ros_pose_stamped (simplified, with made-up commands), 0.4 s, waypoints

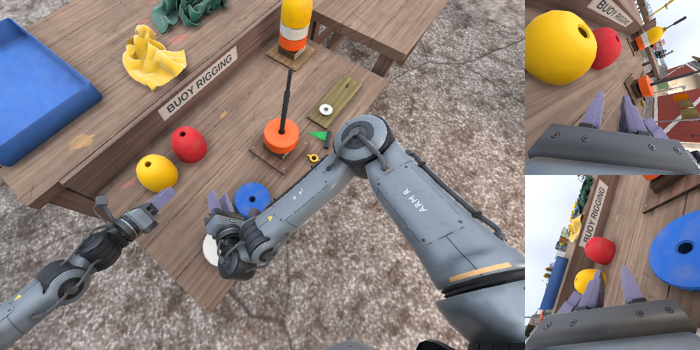R 438 51 789, 92 9 -39, -24 -66 -71, 32. L 491 190 790, 63 -67 -39, -27 -66 70, 32. Base. Head -16 67. Camera 215 -16 1420, 37 -11 -92, -28 -96 0
right_pose: {position: {x: 0.4376, y: 0.0513, z: 0.7894}, orientation: {x: -0.770, y: 0.318, z: -0.489, w: 0.258}}
right_gripper: {position: 0.0318}
left_pose: {position: {x: 0.4914, y: 0.1898, z: 0.7897}, orientation: {x: 0.835, y: 0.020, z: 0.366, w: 0.410}}
left_gripper: {position: 0.0316}
base: {forward: 0.0000, left: 0.0000, turn_left: 0.000}
head: {pan: -0.287, tilt: 1.173}

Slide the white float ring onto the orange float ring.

right_pose: {position: {x: 0.4200, y: 0.0917, z: 0.7829}, orientation: {x: -0.776, y: 0.289, z: -0.491, w: 0.270}}
left_pose: {position: {x: 0.4668, y: 0.2282, z: 0.7831}, orientation: {x: 0.829, y: 0.030, z: 0.383, w: 0.407}}
